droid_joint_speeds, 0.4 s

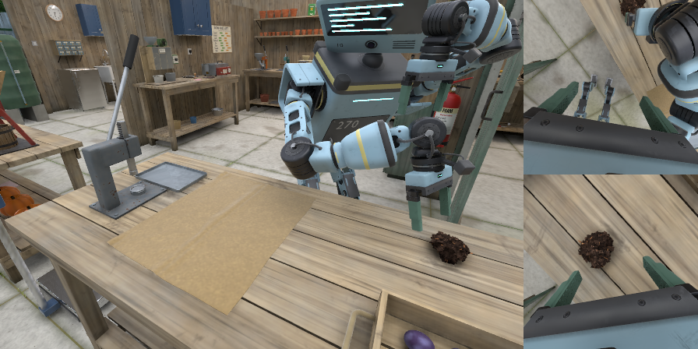R joints 94 23 -54 92 52 -99 38, 613 -121 90, 33 8 -94, 25 -97 0, 110. L joints 151 4 -89 84 121 -96 81, 429 -48 311, 0 0 -100, 0 -100 0, 110. Torso joints 366. Camera 994 -653 464, -86 24 -45, 27 96 -1

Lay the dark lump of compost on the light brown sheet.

[0.10, -0.27, -0.07, -0.34, -0.08, 0.07, -0.03, 0.00, 0.00, 0.00, 0.00, 0.00, 0.00, 0.00, 0.00, 0.00, 0.000]
